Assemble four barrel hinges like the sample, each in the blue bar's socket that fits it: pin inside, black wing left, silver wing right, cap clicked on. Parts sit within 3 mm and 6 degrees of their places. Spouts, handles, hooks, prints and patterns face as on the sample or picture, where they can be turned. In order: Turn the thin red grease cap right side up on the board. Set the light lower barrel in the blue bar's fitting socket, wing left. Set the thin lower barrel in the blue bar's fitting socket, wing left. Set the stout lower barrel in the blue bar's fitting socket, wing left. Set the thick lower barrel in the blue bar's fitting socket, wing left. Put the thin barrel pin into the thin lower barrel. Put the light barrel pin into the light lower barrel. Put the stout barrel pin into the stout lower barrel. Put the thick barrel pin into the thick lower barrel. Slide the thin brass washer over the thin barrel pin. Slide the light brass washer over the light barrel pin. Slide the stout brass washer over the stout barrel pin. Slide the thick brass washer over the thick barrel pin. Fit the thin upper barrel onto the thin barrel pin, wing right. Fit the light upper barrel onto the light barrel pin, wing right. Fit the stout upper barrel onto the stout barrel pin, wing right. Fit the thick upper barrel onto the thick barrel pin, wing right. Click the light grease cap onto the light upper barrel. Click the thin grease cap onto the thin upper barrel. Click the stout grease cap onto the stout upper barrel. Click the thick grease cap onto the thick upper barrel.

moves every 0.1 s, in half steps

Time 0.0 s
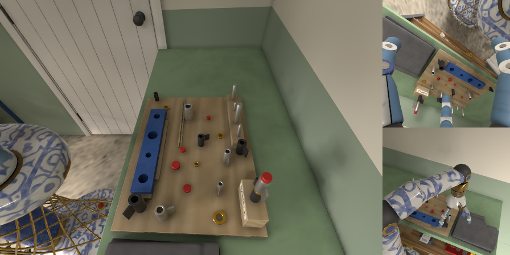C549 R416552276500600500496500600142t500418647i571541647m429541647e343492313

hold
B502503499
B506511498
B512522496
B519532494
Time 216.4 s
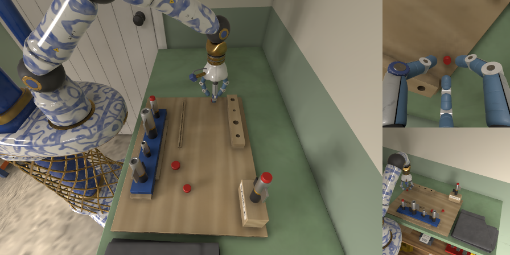C549 R516625401500600500504500600035t500475647i522513646m478513647e452522373

R498514501t500506500i496498500m504497500
R499520503
R500520500t500506500i496498500m504497500
R500516500t500506500i496497500m504498500
R500512500t500506500i496497500m505498500
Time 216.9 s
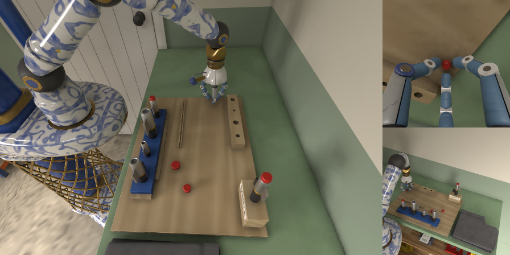C549 R516629401500600500504500600022t500483647i517510647m483510647e453524373

R500506500t500506500i496497500m505498500
Rt500506500i496498500m505497500
Rt500506500i496498500m505497500
Rt500500499i499500500m505497500
Rt500503498i496498498m503498498
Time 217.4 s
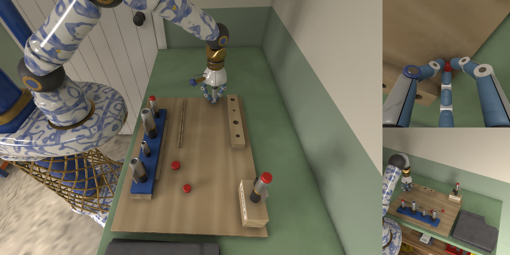C549 R516630401500600500504500600012t500489648i514508647m488507648e453524373

Rt500508496i491494495m508495495
R500496500t500510496i489493494m509495494
R499476498t500509496
R499452498
R498422497
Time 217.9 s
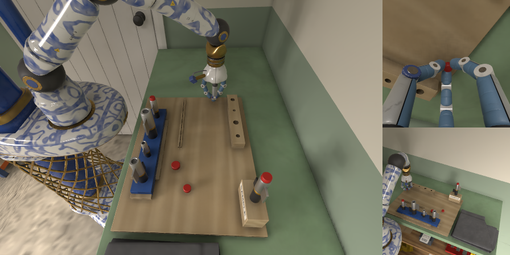C549 R516625401500600500504500600009t500490647i513508647m489507646e452522373

R495400496500502500500
R492386491i489493494m509494495
R482390481500502500500t500510495i487492493m511494494
R465414458501502502500i486491492m512493493
R448444439501504502500t500511494m513493492
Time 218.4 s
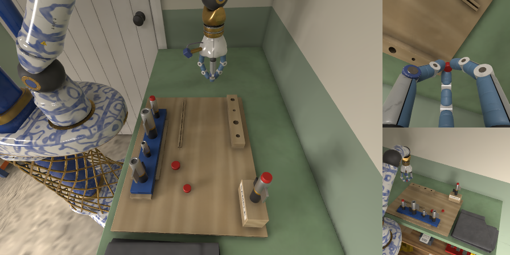C549 R512599397501600500506500600009t500490647i513508647m489506646e439510370

R436472422
R429490415498502501500
R424500411499502503500
R424502411499504503500
R424500411
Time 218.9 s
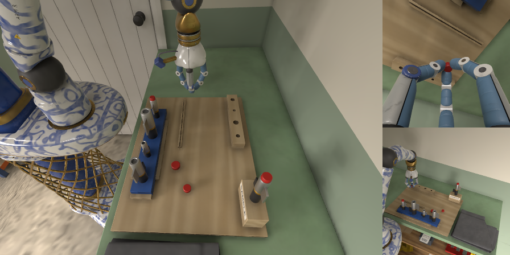C549 R494596375501600501508499600009t500490646i513508647m490507646e420499365

R424500411498504501500
R424500411
R426500410
R427500412501502502500
R425500413499504503500
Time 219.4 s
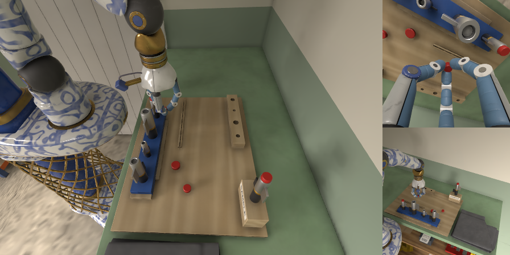C549 R475596351501600501511499599009t500490646i513508647m490507646e405494366

R428508416498504501500
R434518422
R454530444
R477536472
R493526490t500509496i488492493m510494495
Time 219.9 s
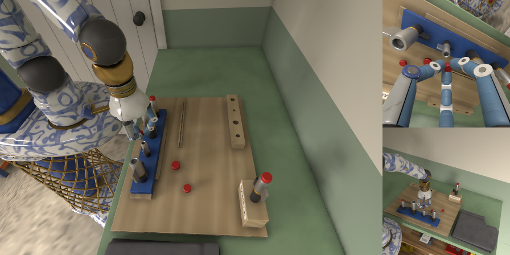C549 R461602335501600501512499599009t500490646i513508647m490507646e400493365

R499510498t501507497i490493494m508495496
Ri489493494
hold
R500502500
R499510498502502499500
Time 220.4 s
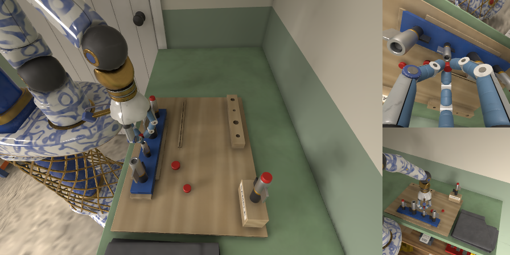C549 R461603335500600500512500599009t500489647i513507647m489506646e401494364

R499520498503502498500
R501522497503500498500
R501520497
R500516500
R500514500
